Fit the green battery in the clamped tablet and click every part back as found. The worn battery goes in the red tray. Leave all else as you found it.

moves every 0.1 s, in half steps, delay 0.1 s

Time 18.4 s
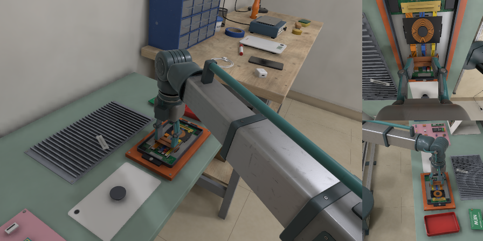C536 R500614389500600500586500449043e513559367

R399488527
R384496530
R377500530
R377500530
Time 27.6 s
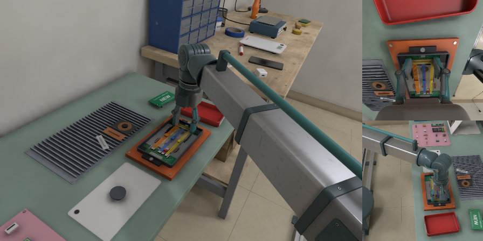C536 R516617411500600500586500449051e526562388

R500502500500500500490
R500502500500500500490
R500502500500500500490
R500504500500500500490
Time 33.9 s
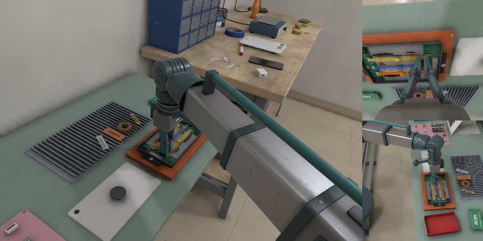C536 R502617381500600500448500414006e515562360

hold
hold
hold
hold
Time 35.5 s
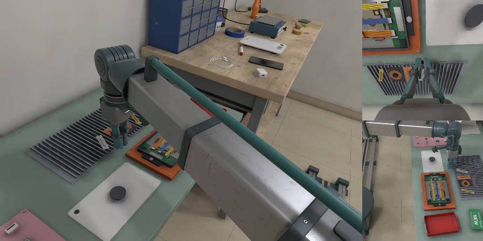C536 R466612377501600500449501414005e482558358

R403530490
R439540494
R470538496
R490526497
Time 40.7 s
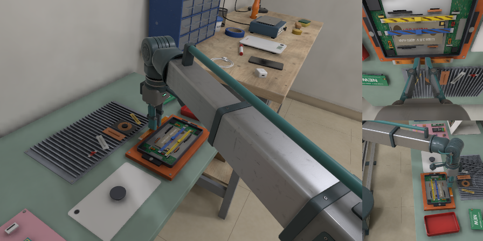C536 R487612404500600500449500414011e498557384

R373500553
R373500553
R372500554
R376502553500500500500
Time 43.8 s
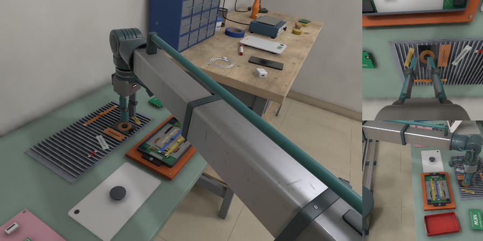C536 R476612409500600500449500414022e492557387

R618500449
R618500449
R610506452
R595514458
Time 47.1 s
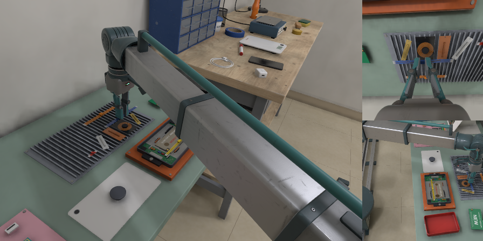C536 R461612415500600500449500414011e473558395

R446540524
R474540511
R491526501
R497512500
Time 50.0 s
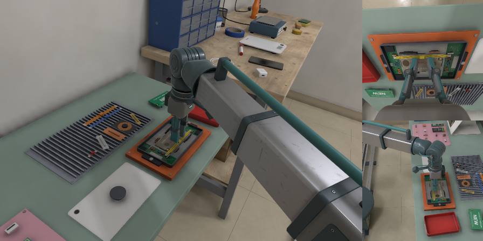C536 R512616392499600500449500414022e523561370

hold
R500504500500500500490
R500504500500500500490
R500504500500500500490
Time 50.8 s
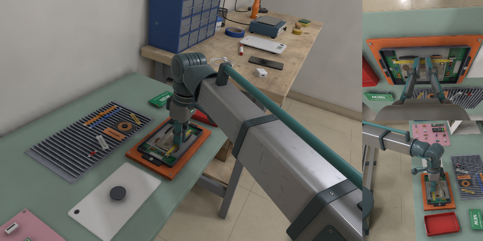C536 R512617392500600501449501414012e523562370

hold
hold
hold
hold
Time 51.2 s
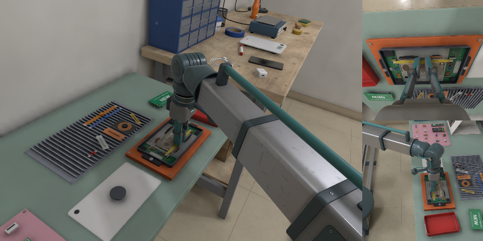C536 R512617392500600501449501414011e523562370

hold
R500492500
R494480502
R474470511
R443470523
R412480538
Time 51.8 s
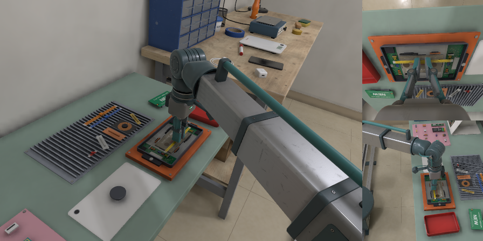C536 R508613394500600501449500414011e520559371

R391490547
R379498551
R376500553
R373500553
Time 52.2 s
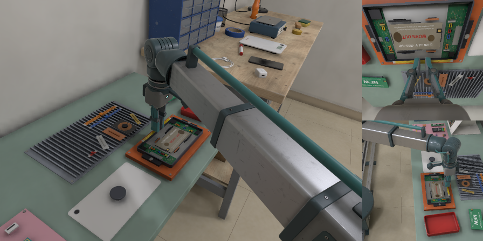C536 R489612402500600500449500414011e502557380

R373500553
R373500553
R378502552
R390514545
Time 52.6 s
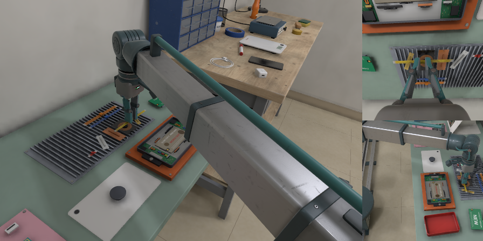C536 R468612411500600500449500414011e482557390

R413530537
R445540522
R474540511
R492526503
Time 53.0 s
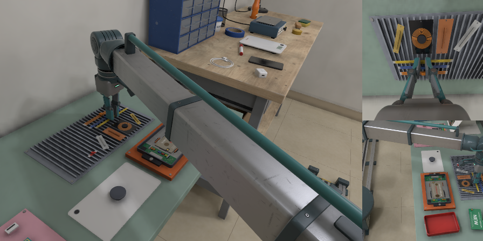C536 R457618415500600500449500414011e472562395

hold
hold
hold
R500502500500500500511
hold
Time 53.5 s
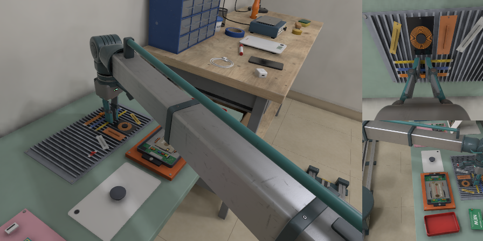C536 R456619415500600500449500414011e472563395

hold
R500500500
R500498500
R500488500
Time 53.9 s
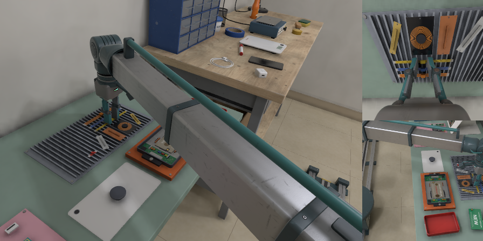C536 R456619415500600500449500414022e472563395

R503474500499498498500
R512456496500490497500
R523448491501478494500
R536456482501468492500
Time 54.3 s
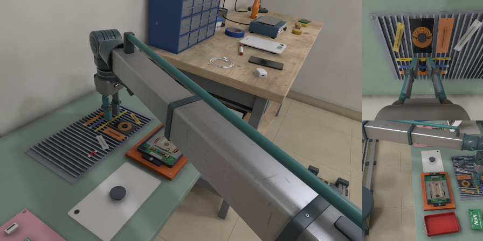C536 R458613415501600501453501411022e472558395

R545474478503460490540
R550488477502456489540
R552496476502454489540
R553498478502454489540
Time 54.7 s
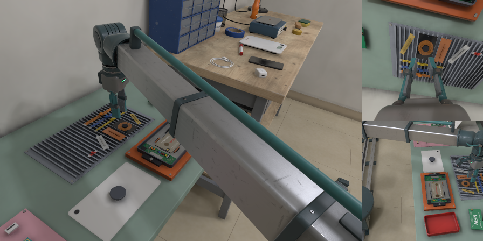C536 R466610411507600503476504403037e477555390

R552500476502454489500
R553500478504454488500
R552500476504454488500
R552500476504454488500
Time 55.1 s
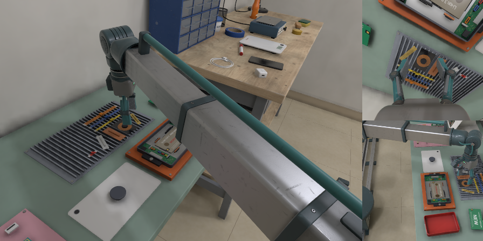C536 R475610407512599507504507400066e483556383

R552500476502454489500
R550500477502454489500
R551500479504454488500
R552500476504454488500
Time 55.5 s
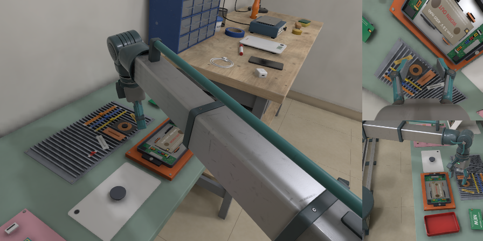C536 R483610403516598512531507405066e489556376

R552500476504454488500
R552500476502454489500
R550500477502454489500
R550500477502454489500
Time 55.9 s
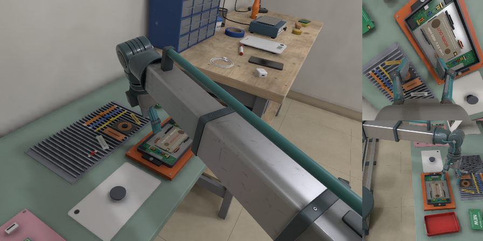C536 R492610400518597519555506417066e496557369

R550500477504454488500
R552500476504454488500
R550502477504454488500
R547512479503458490500
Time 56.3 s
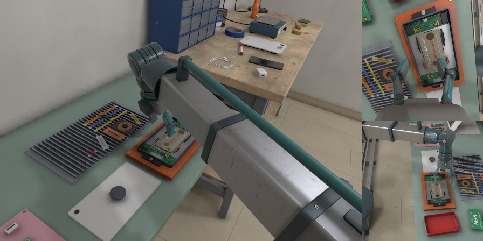C536 R500610396518595525576503435066e504558361

R541524481501464492500
R528534488501476494500
R513534494
R503526498
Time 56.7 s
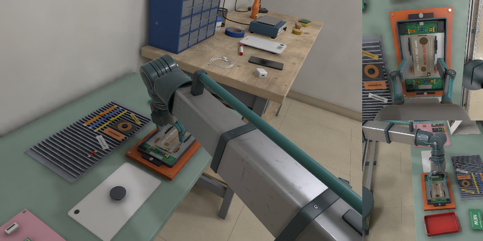C536 R506614393518594529586500448066e510563356

hold
hold
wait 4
R500504500
R500508500
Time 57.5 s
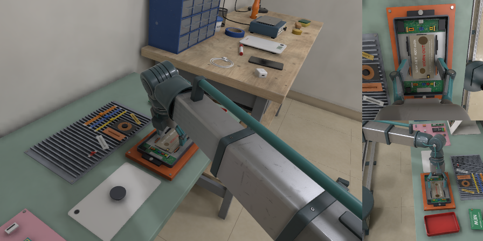C536 R506616393518594529586500449066e510564356

R501512502
R501512502
R500510500
hold
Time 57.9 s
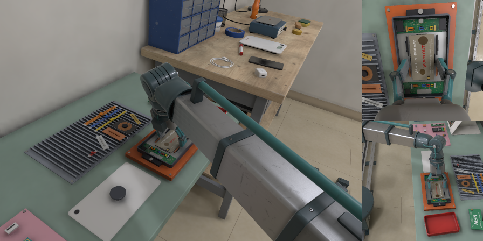C536 R506618393518594529586500449066e510566356

hold
R500500500500500500480
hold
hold
hold
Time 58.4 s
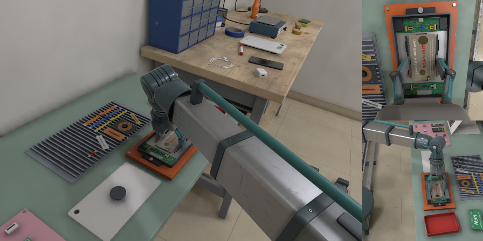C536 R506619393518594529586500449064e510566356

hold
hold
hold
hold
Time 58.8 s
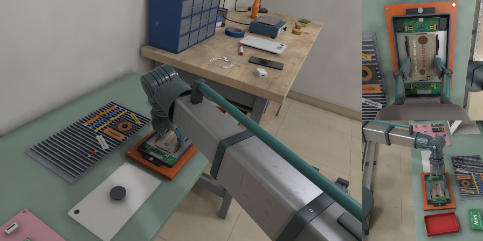C536 R506618393517594529586500449057e510566356

R500498500
R500490500
R500478500
R502466503500502500500
R506456513500510500500
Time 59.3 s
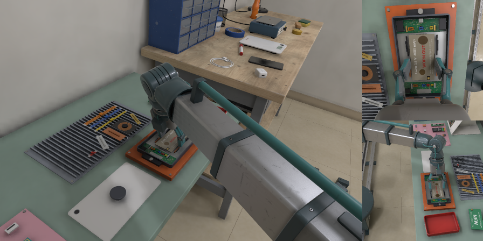C536 R506616393518594529586500449057e510563356

R514452524500522500500
R522462538500534500500
R526476548500542500500
R530492553500546500500
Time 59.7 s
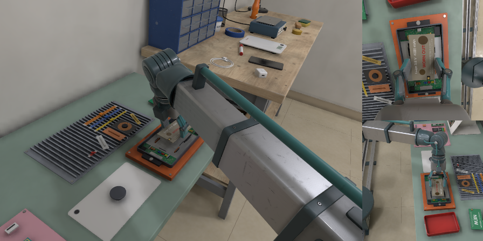C536 R508609397521594527578500438057e510558363

R531498554500548500500
R530500553502548499500
R530500553500548497500
R530500553499548498500
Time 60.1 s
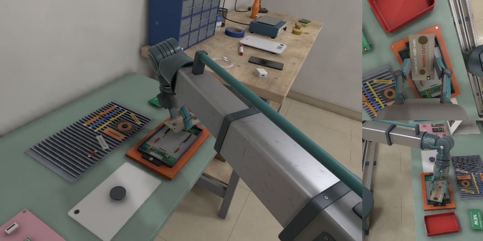C536 R513609406527594520558500419057e510557375

R530500553500548500500
R530500553500548500500
R530500553500550500500
R530498553500548500500
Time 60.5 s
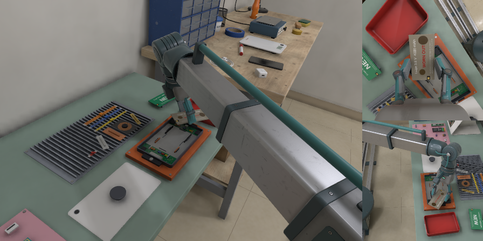C536 R518609415532594511533500406057e512557389

R530498553500548500500
R530498553500548500500
R530500553500548500500
R530500553500548500500
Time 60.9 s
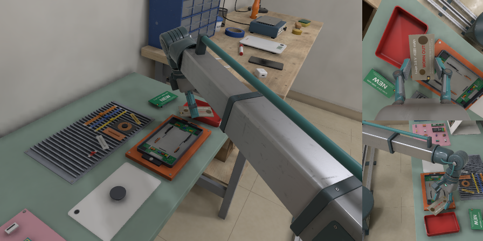C536 R523609424534594502505500400057e515557402

R530500553500548500500
R530500553500548500500
R530500553500548500500
R526504548500546500500
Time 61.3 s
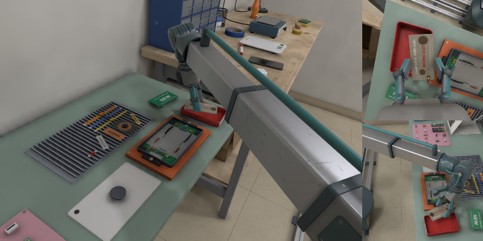C536 R528609433533594492477500403057e519557416

R523510543500540500500
R515522528500526500500
R509530516500514500500
R503526505
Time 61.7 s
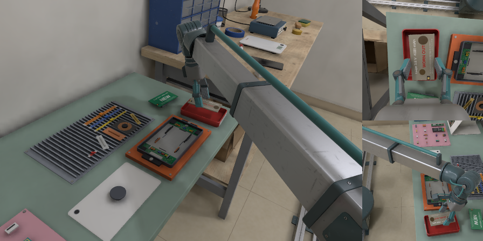C536 R532611440530594485457500410057e523560425

R501514502
hold
hold
R500512500
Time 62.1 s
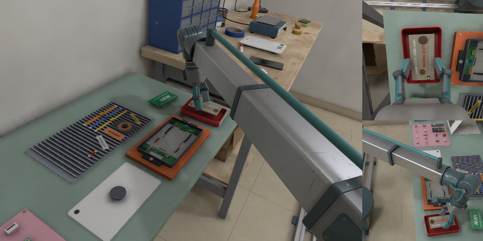C536 R532613440530594485456500410057e523561425

R500526500
R500536500
R500538500
R500530500
